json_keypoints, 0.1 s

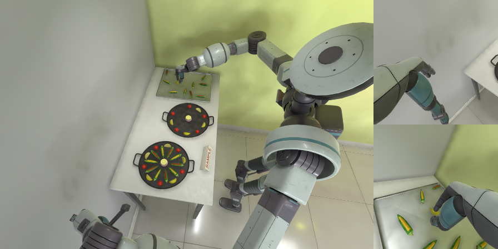R 782 -414 939, 10 9 -99, 75 -66 1, 6, tips 21 39 153, 24 77 155, 9 54 93. L 639 659 1151, 0 0 -100, -100 0 0, 119, tips 21 13 152, 30 -130 154, 6 -130 154. Base. Camera 333 611 1925, 19 -54 -82, -93 -37 3
{"right": {"points": [769.9, -424.8, 1057.8, 771.8, -405.7, 938.7, 791.3, -423.0, 939.1], "thumb": [21.3, 39.2, 152.7], "index": [23.7, 77.1, 154.6], "middle": [8.9, 54.3, 92.6]}, "left": {"points": [638.6, 658.5, 1271.0, 569.2, 658.7, 1150.9, 708.2, 658.7, 1151.1], "thumb": [21.4, 13.5, 151.9], "index": [29.9, -129.6, 153.6], "middle": [5.8, -130.1, 154.5]}, "base": [0.0, 0.0, 0.000]}

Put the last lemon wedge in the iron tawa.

{"right": {"points": [776.9, -457.4, 1049.0, 779.1, -438.9, 929.7, 797.6, -457.8, 930.0], "thumb": [21.3, 38.4, 153.2], "index": [23.6, 77.6, 155.1], "middle": [8.9, 54.2, 92.7]}, "left": {"points": [638.4, 658.5, 1270.3, 568.9, 658.7, 1150.3, 707.9, 658.7, 1150.3]}, "base": [0.0, -0.2, 0.000]}
